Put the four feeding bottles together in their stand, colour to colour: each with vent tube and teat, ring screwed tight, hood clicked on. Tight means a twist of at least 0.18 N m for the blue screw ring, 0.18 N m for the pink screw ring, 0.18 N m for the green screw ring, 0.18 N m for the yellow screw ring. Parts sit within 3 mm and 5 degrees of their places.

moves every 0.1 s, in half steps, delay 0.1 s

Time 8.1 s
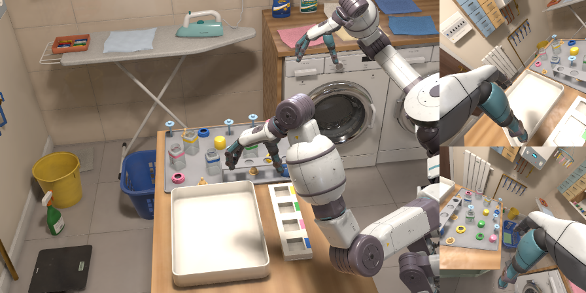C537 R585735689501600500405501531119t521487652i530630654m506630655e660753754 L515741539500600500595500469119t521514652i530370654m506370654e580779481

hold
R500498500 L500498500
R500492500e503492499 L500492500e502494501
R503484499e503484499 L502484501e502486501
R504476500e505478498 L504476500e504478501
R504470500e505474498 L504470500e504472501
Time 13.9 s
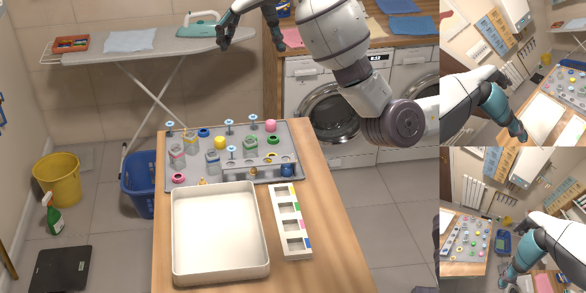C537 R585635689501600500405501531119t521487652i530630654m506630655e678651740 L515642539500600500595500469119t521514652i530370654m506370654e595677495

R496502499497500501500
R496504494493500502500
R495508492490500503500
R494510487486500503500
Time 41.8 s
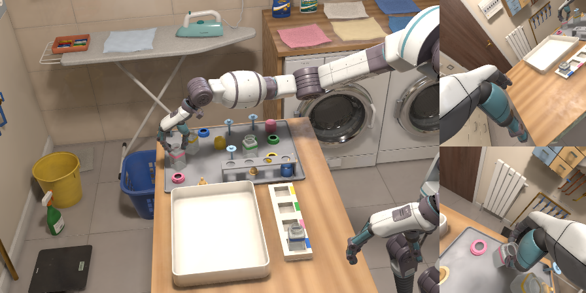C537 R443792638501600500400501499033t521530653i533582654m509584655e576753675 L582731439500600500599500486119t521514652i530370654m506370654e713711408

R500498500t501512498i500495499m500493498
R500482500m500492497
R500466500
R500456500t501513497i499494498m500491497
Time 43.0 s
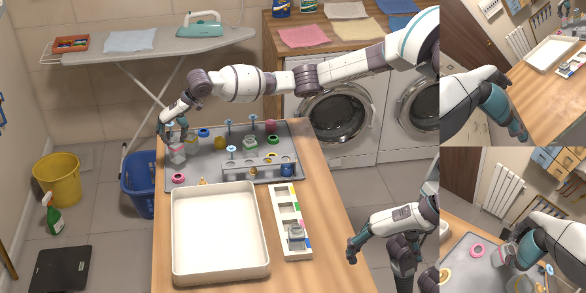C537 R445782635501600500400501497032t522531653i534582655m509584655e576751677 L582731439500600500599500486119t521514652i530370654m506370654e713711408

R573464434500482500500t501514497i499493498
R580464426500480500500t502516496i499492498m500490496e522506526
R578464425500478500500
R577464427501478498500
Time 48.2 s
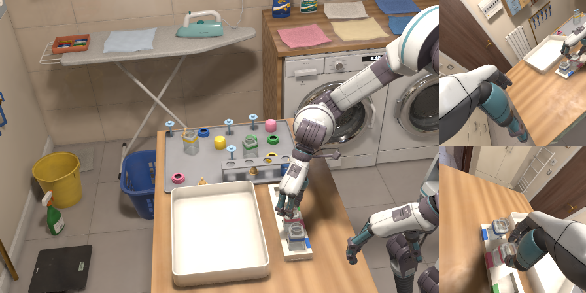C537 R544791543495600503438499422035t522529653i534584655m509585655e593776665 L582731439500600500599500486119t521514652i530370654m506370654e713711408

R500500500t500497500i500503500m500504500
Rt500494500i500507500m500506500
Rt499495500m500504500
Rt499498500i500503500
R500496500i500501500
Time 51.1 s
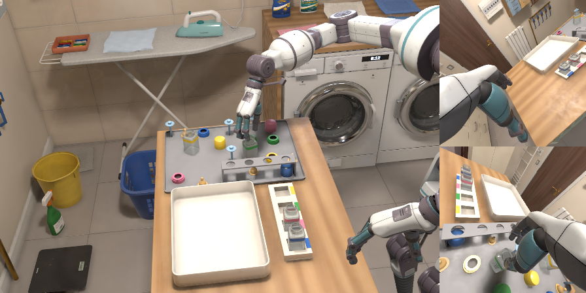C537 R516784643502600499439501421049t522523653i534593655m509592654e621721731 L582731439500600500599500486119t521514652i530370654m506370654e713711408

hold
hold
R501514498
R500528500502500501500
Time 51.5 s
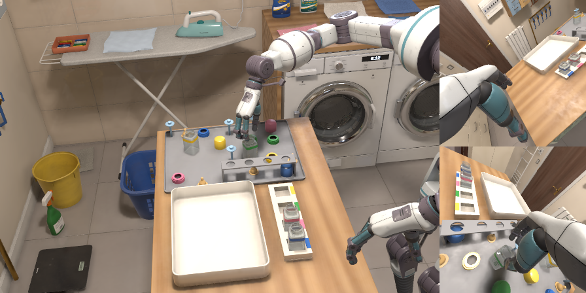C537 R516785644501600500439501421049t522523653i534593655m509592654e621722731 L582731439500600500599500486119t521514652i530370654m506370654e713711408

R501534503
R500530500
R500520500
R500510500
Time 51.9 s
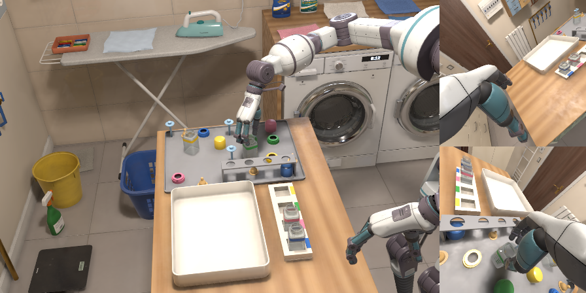C537 R516792644501600501439501421049t522523653i534593655m509592654e621725730 L582731439500600500599500486119t521514652i530370654m506370654e713711408

hold
hold
Rt500502500i500498500m500499500
Rt500506500i500495500m500496500
Rt500509500i500492500m500492500
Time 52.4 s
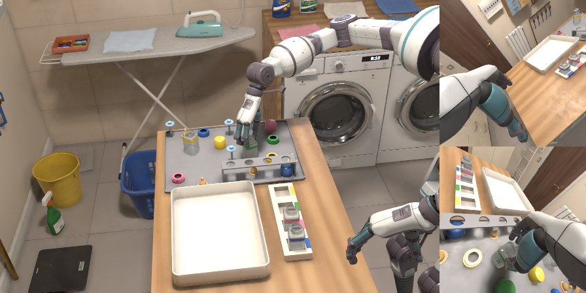C537 R516792644501600501439501421047t522524653i534592655m509592654e621725730 L582731439500600500599500486119t521514652i530370654m506370654e713711408

Rt500511500i500490500m500490500
Rt499500500i499500500m500501500
Rt500504499i499498499m500502500
R500498500t500504498m500500499
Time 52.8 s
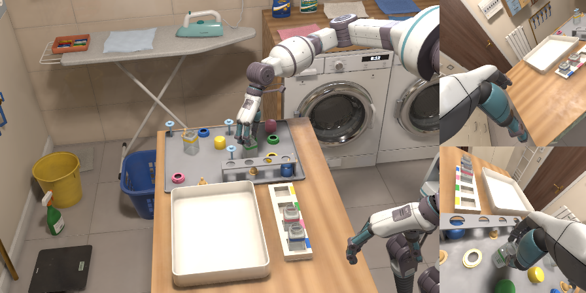C537 R516792644501600501439501421036t521530654i534586655m509587654e621725730 L582731439500600500599500486119t521514652i530370654m506370654e713711408

R500482500t501509498i500495499m500495499
R500464500i500494499
R500458500t501508499i500494499m500494499
R501462498t501509498
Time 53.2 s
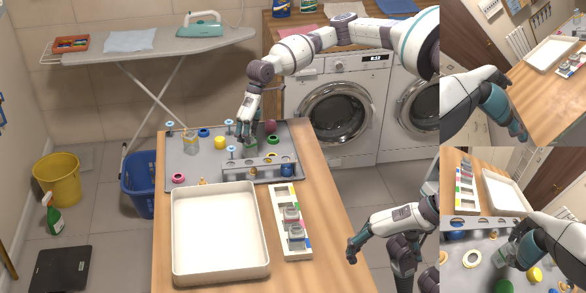C537 R516789644501600501439501421033t521532653i534585654m509587654e621723731 L582731439500600500599500486119t521514652i530370654m506370654e713711408

R500476500t501511498i499495499m500494498
Rt501512498i499494499
hold
Rt501513497i499493499m500492498
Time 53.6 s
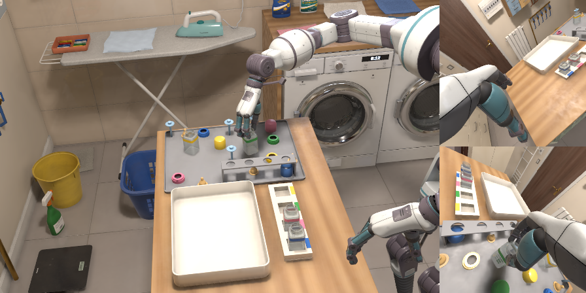C537 R516784644501600501439501421033t521532653i534584654m509586655e621721731 L582731439500600500599500486119t521514652i530370654m506370654e713711408

R501496496t501515496i499492498m500491497
R506476483500502500500
R510452468500504500500
R517432449499506502500
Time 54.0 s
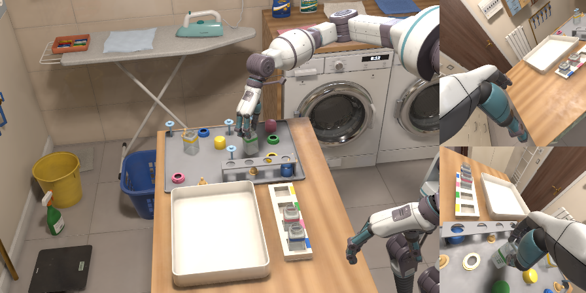C537 R517780642501600501438501421032t521533653i534584654m509586655e620718731 L582731439500600500599500486119t521514652i530370654m506370654e713711408

R522426436499508502500t503516497
R525446430499508502500e472444500
R524474432500508500500e469468492
R524490432500508500500e477540481
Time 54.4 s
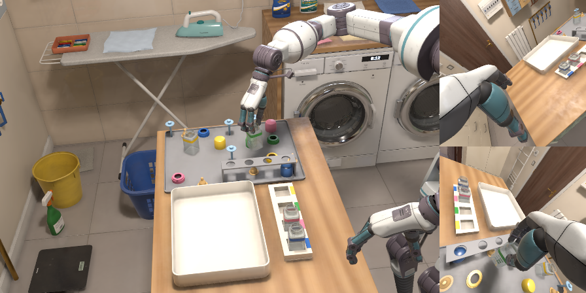C537 R521768629500600501434501425032t521533653i534584654m509586655e614710731 L582730439500600500599500486119t521514652i530370654m506370654e713711408

R526496422497510501500e477590465
R531500409497512501500e470602454
R534504400499512502500e462602443
R536508394500512504500e457602432
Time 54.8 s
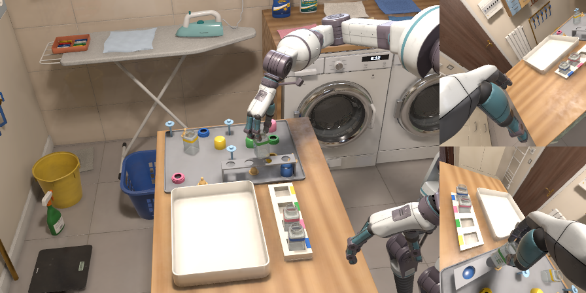C537 R527767612500600500428500430032t521533653i534584654m509586655e608730722 L582731439500600500599500486119t521514652i530370654m506370654e712711408

R536516394500512504500e458600424
R536526396499512502500
R535528398499512502500
R536534400499512502500
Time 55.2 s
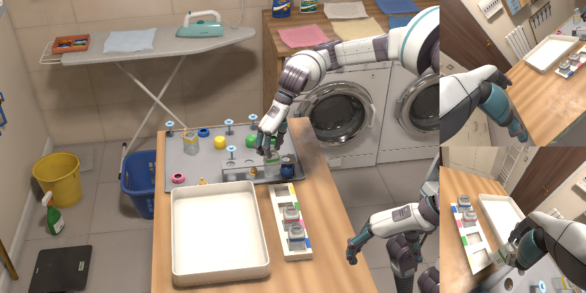C537 R535771589497600501422498437032t521533653i534584654m509586655e600750705 L582730439500600500599500486119t521514652i530370654m506370654e712711408

R536538400499512502500
R533538401501512503500
R528538421501508503500
R518538447499506502500
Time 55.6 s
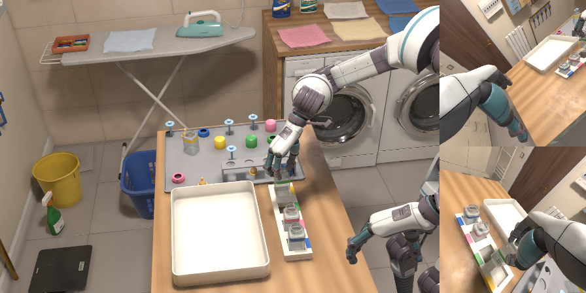C537 R542779569496600501417498444032t521533653i534584654m509586655e595766685 L582731439500600500599500486119t521514652i530370654m506370654e712711408

R509530476
R505514493t503514497i499493499
Rt502511497i499495499m499492497
hold
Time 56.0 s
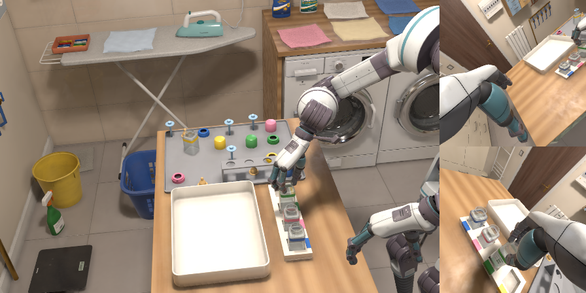C537 R544783564496600501416497446032t522533653i534584655m509586655e596769682 L582730439500600500599500486119t521514652i530370654m506370654e713711408

hold
hold
R498508499
R497518501500498500500
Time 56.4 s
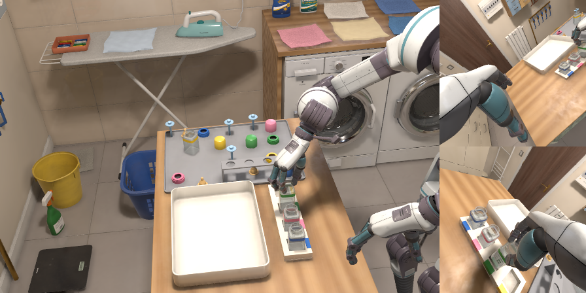C537 R544784564496600501416497446032t522532653i534584655m509586655e597769682 L582731439500600500599500486119t521514652i530370654m506370654e713711408

R497526501
R500526500
R500526500
R500524500
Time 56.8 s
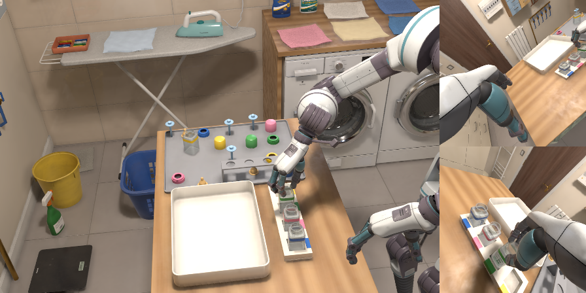C537 R543788564496600501416497445032t522532653i534584655m509586654e598770683 L582731439500600500599500486119t521514652i530370654m506370654e713711408

R500514500
hold
Ri499494499
Rt501511498i499495499
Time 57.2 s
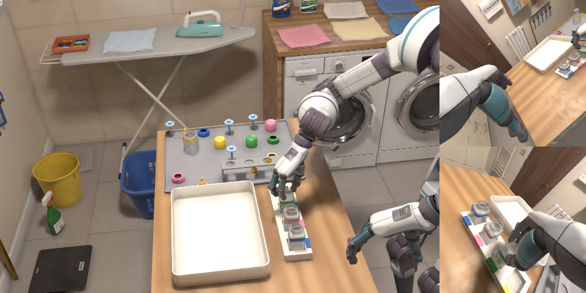C537 R543791564496600501416497445034t522531653i534585655m509587655e600771684 L582731439500600500599500486119t521514652i530370654m506370654e713711408

Rt501508498i500496499m500495498
Rt500503500i500499500m500498500
Rt500499500i500501500m500501500
hold
R500502500t500499500i500501500m500502500
Rt500499500i500501500
Rt500497500i500503500m500503500
Rt500496500i500504500
Rt500497500i500504500
Ri500503500
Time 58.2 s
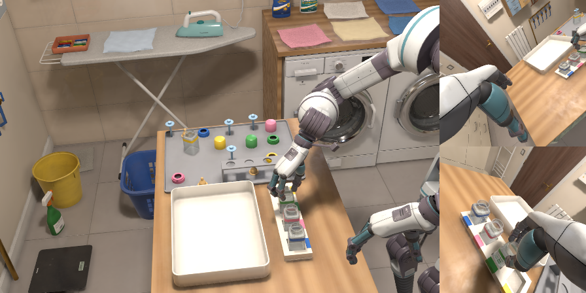C537 R543791564496600501416497445041t522527653i534588655m509590655e600771684 L582731439500600500599500486119t521514652i530370654m506370654e713711408

R497496501
R493476508t500497500i500503500m500503500
R485458518
R463462541500502500500t500497500
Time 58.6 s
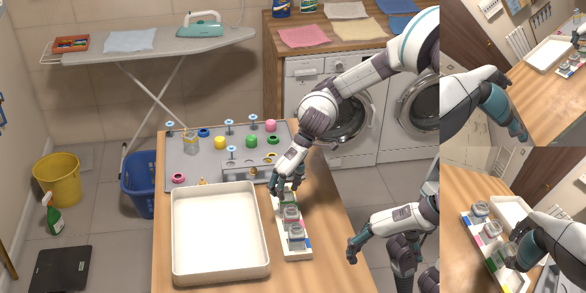C537 R542788565496600501416497445045t521526653i534592655m509592655e598769685 L582731439500600500599500486119t521514652i530370654m506370654e713711408

R441482563501504498500
R429494578501506498500
R428496582499506497500
R428496582498506499500
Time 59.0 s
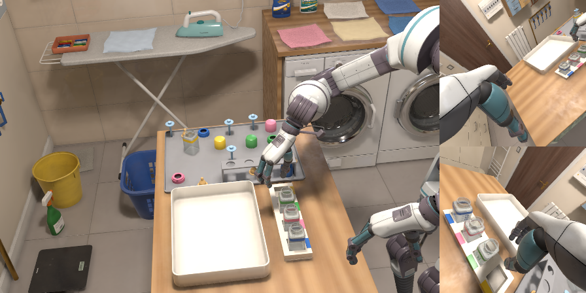C537 R530784578497600501415498448049t521524653i534593655m509593655e599761695 L582731439500600500599500486119t521514652i530370654m506370654e713711408

R429496580500506500500
R429498578500506500500e506456541
R429498580500506500500
R429498580500506500500
